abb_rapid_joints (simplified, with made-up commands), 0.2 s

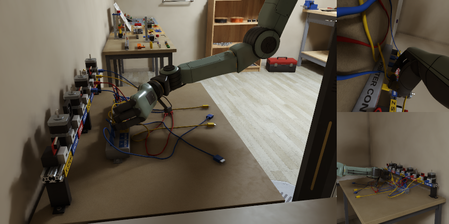R joints -57 14 65 82 -36 -159, 351 629 55, 52 76 -39, -78 61 14, 1, tips 20 40 128, 25 66 132, 8 54 76, -13 52 68. Torso joints 717. Base. Camera -262 1023 434, 62 -65 -43, -73 -69 -1
MoveAbsJ [-56.6,13.9,65.2,82.3,-35.9,-159.5], v10, fine, tool0;
g_MoveTo 0.6;
Set_thumb [19.7,40.3,128.4];
Set_index [24.9,66.1,132.4];
Set_middle [8.3,54.0,75.8];
Set_ring [-13.5,52.0,67.5];
Set_torso [717.2];
Set_base [0.0,0.0,0.0];

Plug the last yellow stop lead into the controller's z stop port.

MoveAbsJ [-56.5,14.1,65.0,82.1,-35.9,-159.4], v10, fine, tool0;
g_MoveTo 0.0;
Set_thumb [25.0,63.4,115.5];
Set_index [29.6,42.1,114.3];
Set_middle [8.3,54.0,75.7];
Set_ring [-13.5,52.1,67.6];
Set_base [0.1,0.0,0.0];
